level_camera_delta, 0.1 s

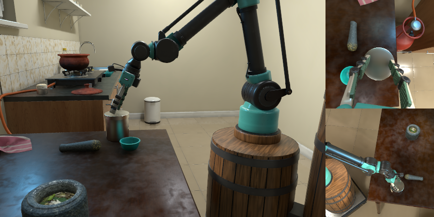R -194 247 1005, -41 91 3, 9 1 100, 59. Camera 385, 0 24 97, 100 0 0

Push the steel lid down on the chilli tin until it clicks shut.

R504462499500500500540
